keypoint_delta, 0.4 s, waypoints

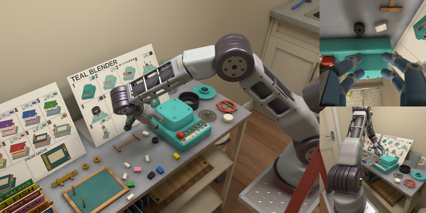R -4 822 928, 41 76 51, -73 -7 68, 35, tips 18 -25 147, 18 26 147, -18 25 147, -18 -25 146. Base. Camera 924, 2 63 77, 100 -2 0

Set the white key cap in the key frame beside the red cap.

R464552509524480504516487510t500500500i500500500m500500500r500501500 B500500500
